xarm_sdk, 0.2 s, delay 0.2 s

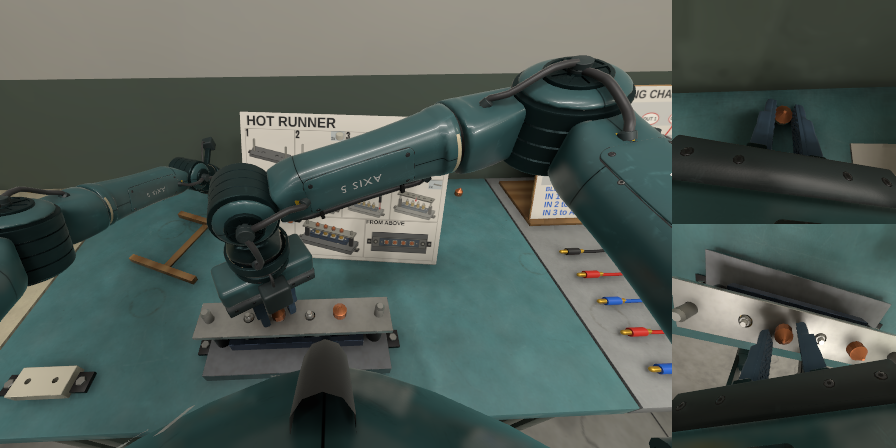R 313 77 121, 0 0 -100, 48 -88 0, 29. L 745 248 18, 69 -18 -70, -25 -97 0, 19. Base. Camera 110 -2 507, 70 -2 -71, -3 -100 0
right.set_servo_cartesian([313.5, 77.1, 121.4, 179.7, 0.0, 28.7])
right.set_gripper_position(228)
left.set_servo_cartesian([744.9, 247.9, 18.2, -179.9, -45.4, -14.8])
left.set_gripper_position(150)
base.move(0.0, 0.0, 0.0)

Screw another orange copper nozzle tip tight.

right.set_servo_cartesian([313.8, 76.8, 121.4, 179.5, 0.4, 77.3])
left.set_servo_cartesian([745.0, 247.8, 18.0, -179.9, -45.3, -14.8])
left.set_gripper_position(0)
base.move(-0.1, 0.0, 0.0)
